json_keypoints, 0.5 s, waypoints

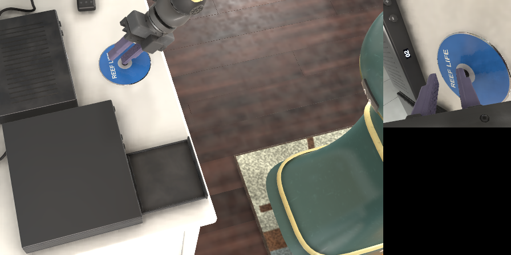R 587 -303 30, 69 0 -73, -73 0 -69, 28. Camera 687 421 1096, -17 -42 -89, -96 28 5
{"arm": {"points": [504.0, -303.2, 116.8, 603.8, -302.9, 46.1, 569.2, -303.0, 13.3]}}

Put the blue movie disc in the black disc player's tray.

{"arm": {"points": [482.4, -300.9, 110.0, 582.2, -300.7, 39.3, 547.6, -300.9, 6.5]}}
